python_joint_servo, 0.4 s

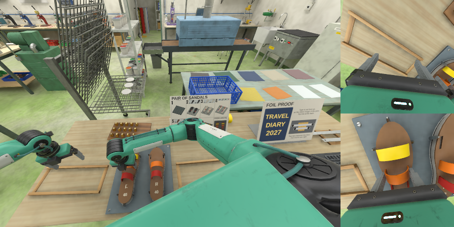R joints 54 6 -86 97 55 -93 107, 428 96 860, 0 0 -100, -32 -95 0, 66. L joints 83 62 -104 105 -99 71 -133, 538 359 931, 0 0 -100, 3 -100 0, 105. Torso joints 733. Base. Head -23 46. Camera 129 -29 1525, 64 -27 -72, -39 -92 0
right.servo_j([0.945, 0.112, -1.501, 1.686, 0.952, -1.627, 1.859])
right.gripper.move(0.066)
left.servo_j([1.450, 1.075, -1.819, 1.835, -1.727, 1.242, -2.321])
left.gripper.move(0.105)
torso.move(0.733)
base.move(0.000, 0.000, 0.000)
head.move(-0.398, 0.799)

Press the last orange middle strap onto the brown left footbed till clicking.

right.servo_j([0.931, 0.109, -1.510, 1.658, 0.940, -1.605, 1.843])
right.gripper.move(0.057)
left.servo_j([1.449, 1.073, -1.819, 1.827, -1.723, 1.242, -2.327])
